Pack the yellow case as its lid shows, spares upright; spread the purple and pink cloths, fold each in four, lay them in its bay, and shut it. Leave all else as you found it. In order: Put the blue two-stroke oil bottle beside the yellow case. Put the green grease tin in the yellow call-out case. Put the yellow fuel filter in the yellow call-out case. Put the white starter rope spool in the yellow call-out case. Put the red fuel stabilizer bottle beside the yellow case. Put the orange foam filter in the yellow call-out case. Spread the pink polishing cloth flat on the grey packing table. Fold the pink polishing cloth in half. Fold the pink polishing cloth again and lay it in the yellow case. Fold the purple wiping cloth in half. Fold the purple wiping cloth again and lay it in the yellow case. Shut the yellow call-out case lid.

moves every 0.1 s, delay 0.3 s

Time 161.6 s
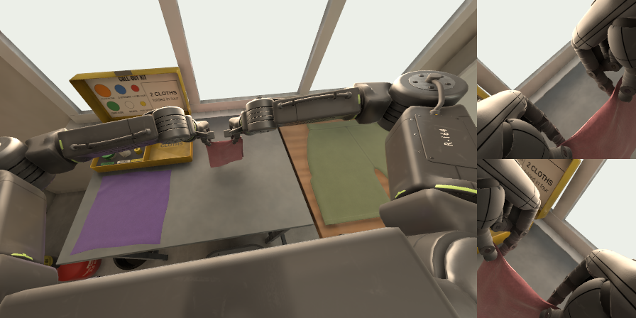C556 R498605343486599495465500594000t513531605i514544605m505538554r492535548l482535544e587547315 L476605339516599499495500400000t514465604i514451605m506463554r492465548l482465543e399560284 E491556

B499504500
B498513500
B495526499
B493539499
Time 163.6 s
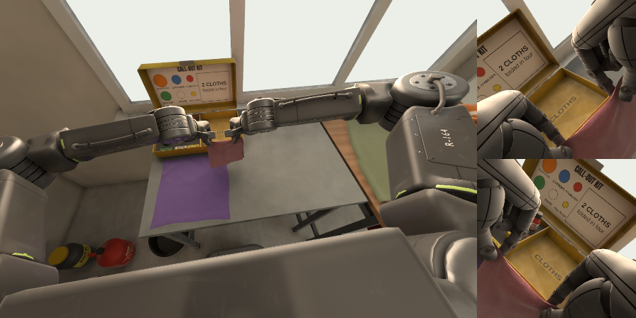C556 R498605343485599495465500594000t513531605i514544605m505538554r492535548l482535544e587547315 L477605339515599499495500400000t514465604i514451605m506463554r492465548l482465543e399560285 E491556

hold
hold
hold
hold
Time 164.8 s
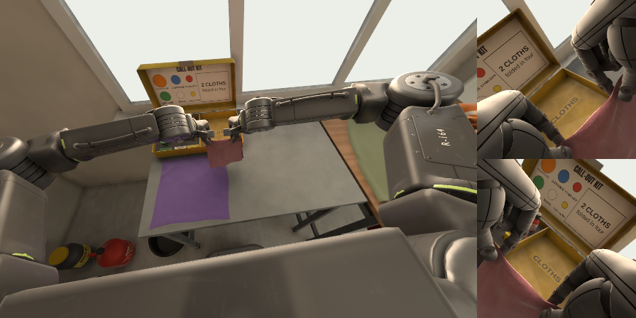C556 R497606346485599495465499594000t513531605i514544605m505538554r492535548l482535544e586547316 L475606343515599500495501400000t514465604i514451605m506463554r492465548l482465543e399560285 E491556

R493514543e478509507 L493515542505500500500
R494516541505500500500e479511506 L493517540504500500500
R495519538504500500500 L495519539504500501500
R495522537504500501500 L495522537504500501500e521509512
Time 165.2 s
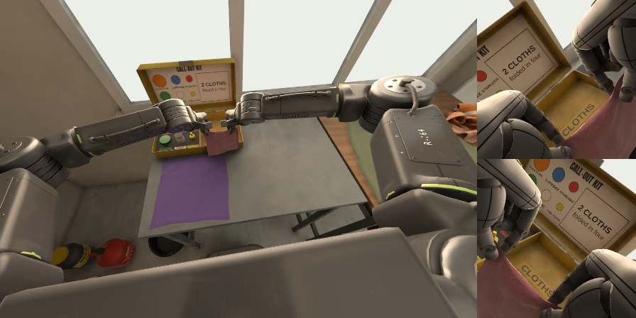C556 R494611361484599499464496593000t513531605i514544605m505538554r492535548l482535544e580550318 L472611357515599504495505400000t514465604i514451605m506463554r492465548l482465543e403563287 E491556

R495523535504500501500 L495522535504500501500
R496524533505501501500 L495523532505500500500
R496524530506501501500 L495524529505500500500
R496524527506500501500 L496525527506500501500
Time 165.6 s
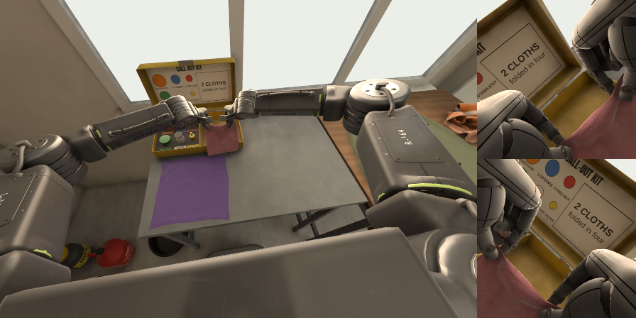C556 R491617375484599503464492593000t513531605i514544605m505538554r492535548l482535544e573554320 L470617371514599508495508400000t514465604i514451605m506463554r492465548l482465543e409565291 E491556

R496525525506500501500 L496525525506499501500
R497524523507500501500 L497525523507499501500
R497523522508500501500 L497523521507500501500
R497522520508500501500 L497521520508500501500
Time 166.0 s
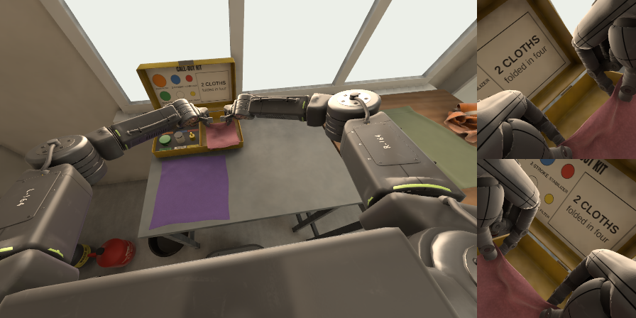C556 R490626386483598508464486592000t513531605i514544605m505538554r492535548l482535544e565560321 L468626382513598512495513401000t514465604i514451605m506463554r492465548l482465543e416569294 E491556

R497520519508500501500 L497519520508500501500
R497517519507500501500 L498517519508500501500
R497514517507500501500 L498515517507500501500
R498511515506501501500 L498512514506500501500
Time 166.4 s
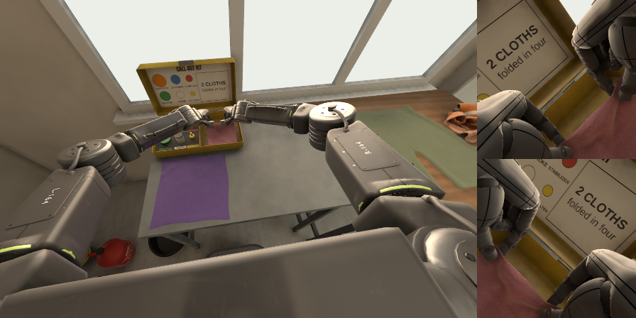C556 R488634394482597515464479591000t513531605i514544605m505538554r492535548l482535544e557568320 L466634391512597520495521402000t514465604i514451605m506463554r492465548l482465543e424574296 E491556

R499507509505501500500 L499507509
hold
hold
L500499498501499500500
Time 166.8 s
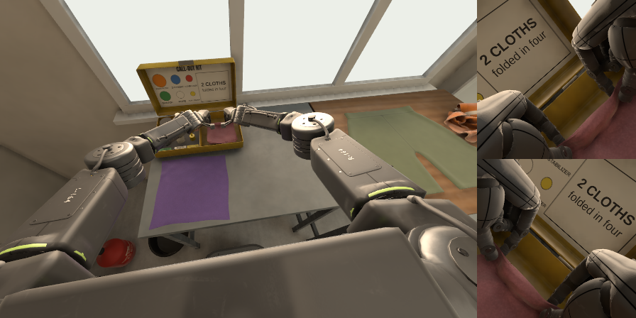C556 R487640401480595522465472589000t513531605i514545605m505538554r492535548l482535544e548573317 L465639398511595527494528404000t514465604i514451605m506463554r492465548l482465543e434578297 E491556

hold
hold
hold
hold
